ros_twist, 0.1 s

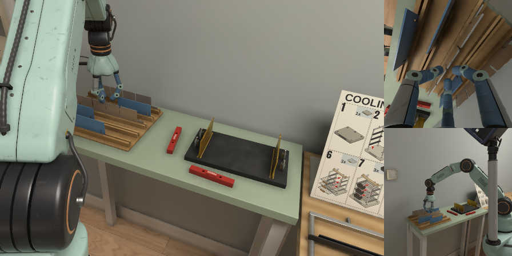R 497 249 64, 0 0 -100, 100 -2 0, 22, tips 0 -19 147, 16 9 146, -17 9 147. Base. Camera -199 -252 528, 79 22 -57, 32 -94 8

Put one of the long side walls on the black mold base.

twist: {linear: {x: -0.001, y: 0.003, z: -0.070}, angular: {x: 0.00, y: 0.00, z: 0.00}}
gripper: {position: 0.022}
thumb: {thumb_x: 0.000, thumb_y: 0.000, thumb_z: 0.000}
index: {index_x: 0.000, index_y: 0.000, index_z: 0.000}
middle: {middle_x: 0.000, middle_y: 0.000, middle_z: 0.000}
cmd_vel: {linear: {x: 0.000, y: 0.000}, angular: {z: 0.00}}
